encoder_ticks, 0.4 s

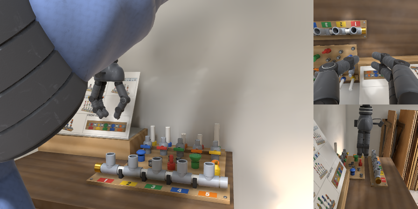R joints 128 12 -109 113 -64 30 94, 608 110 1022, 0 3 -100, -15 99 3, 34, tips 0 -30 176, 15 26 177, -15 26 177. Torso joints 567. Camera -35 -471 1168, 85 51 -14, 51 -86 -1
3499,2179,813,3330,1319,2385,3114,34,0,-30,176,15,26,177,-15,26,177,567

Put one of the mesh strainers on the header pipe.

3477,2214,774,3345,1331,2344,3057,37,0,-31,176,15,29,178,-15,29,178,568
